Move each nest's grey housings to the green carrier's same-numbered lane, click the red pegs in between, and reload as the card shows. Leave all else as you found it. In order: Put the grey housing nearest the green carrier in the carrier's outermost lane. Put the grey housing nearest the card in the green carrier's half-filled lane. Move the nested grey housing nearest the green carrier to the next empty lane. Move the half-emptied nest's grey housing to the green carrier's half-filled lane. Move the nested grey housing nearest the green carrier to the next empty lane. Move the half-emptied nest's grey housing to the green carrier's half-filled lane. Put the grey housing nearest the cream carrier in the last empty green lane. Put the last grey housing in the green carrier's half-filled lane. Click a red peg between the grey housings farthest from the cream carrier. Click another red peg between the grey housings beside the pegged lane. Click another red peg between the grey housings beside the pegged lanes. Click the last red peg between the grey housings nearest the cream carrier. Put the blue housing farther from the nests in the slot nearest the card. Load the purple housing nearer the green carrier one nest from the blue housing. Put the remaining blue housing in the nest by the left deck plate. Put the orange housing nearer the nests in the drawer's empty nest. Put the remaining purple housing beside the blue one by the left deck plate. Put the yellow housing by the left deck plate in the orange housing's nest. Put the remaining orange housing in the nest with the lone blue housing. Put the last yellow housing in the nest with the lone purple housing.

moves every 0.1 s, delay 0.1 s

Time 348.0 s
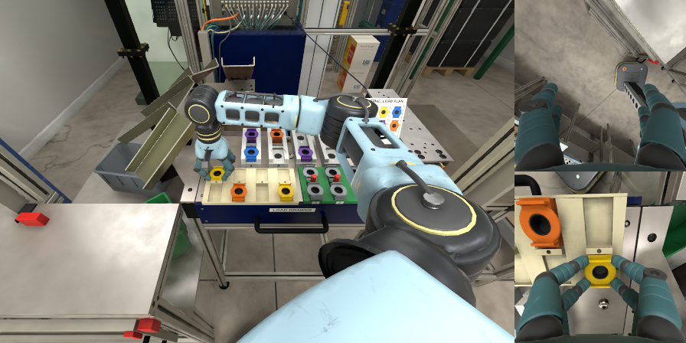C548 R469620357500600500400500501028t519478630i519522631m481522630r481478630e544566341 L365515205500600500575500567112t519566631i519434631m481434631r481566631e422497169 E458548

hold
R501499500
R500493500
R500485500
R500475499
R502467499
R507464501
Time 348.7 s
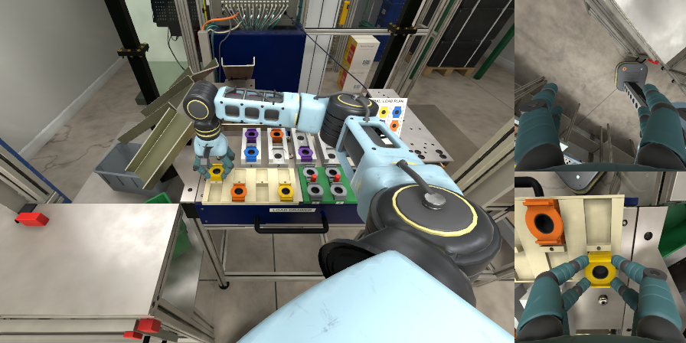C548 R469617357500600500400500501028t519478630i519522631m481522630r481478630e544564341 L365515205500600500575500567112t519566631i519434631m481434631r481566631e422497169 E458548

R512467504
R522477509t500506498i500490497m500490497r500510497
R532487513i500489497m500489497r500511497
R544494518t500507498
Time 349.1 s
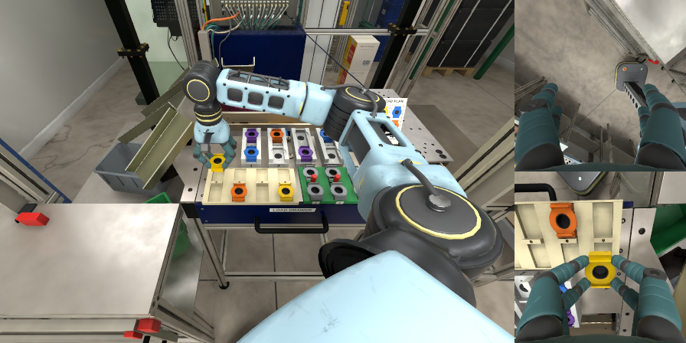C548 R471608358500600500400500501028t519478630i519522631m481522630r481478630e546561342 L366515205500600500575500567112t519566631i519434631m481434631r481566631e422497169 E458548

R555498521i500488497
R562499524500499500500
R566499526
R565500526i500488496m500488497r500512496
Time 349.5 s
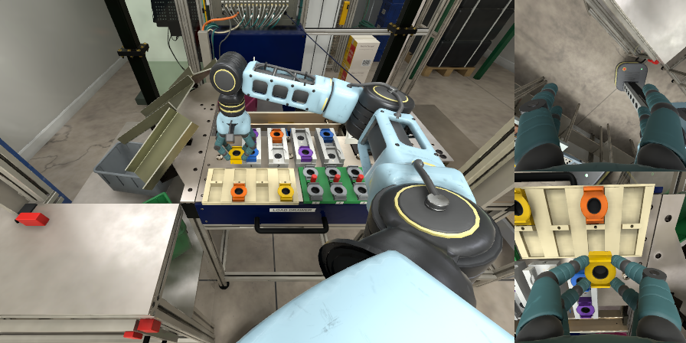C548 R487605364499600500400499501027t519478630i519522631m481522630r481478630e559560339 L365515205500600500575500567112t519566631i519434631m481434631r481566631e422497169 E458548

R562500525t500507498i500487495m500487496r500513496
R555504521
R546509518i500487496
R535513513
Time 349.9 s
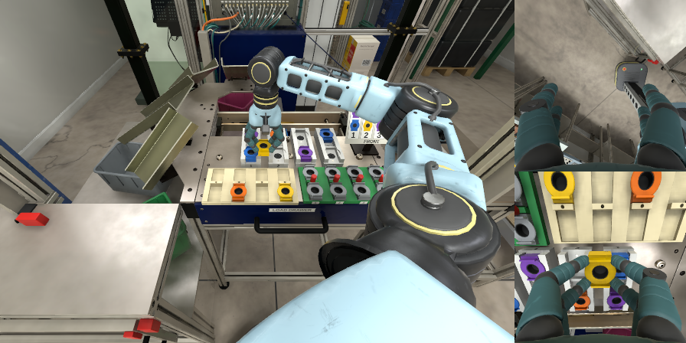C548 R505606372499600500400499500027t519478630i519521630m481522630r481478630e572558334 L365515205500600500575500567112t519566631i519434631m481434631r481566631e422497169 E458548

R525514509
R515511505
hold
hold
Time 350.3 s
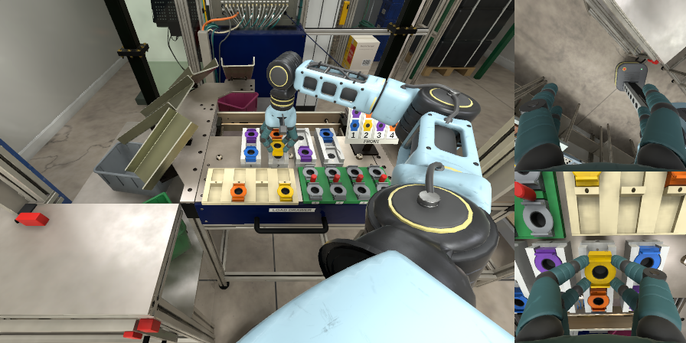C548 R515610376499600500400499501027t519478630i519521630m481522630r481478630e577557331 L365515205500600500575500567112t519566631i519434631m481434631r481566631e422497169 E458548

hold
hold
R500502498
R500505498
R500509498
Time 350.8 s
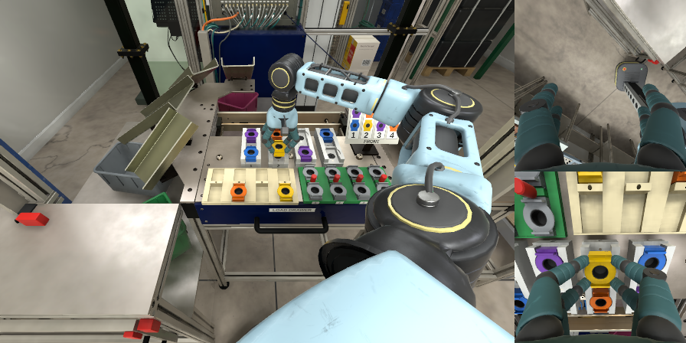C548 R515611376500600500400500501027t519478630i519521630m481522630r481478630e577557330 L365515205500600500575500567112t519566631i519434631m481434631r481566631e422497169 E458548

R500510498
R500508498
hold
hold
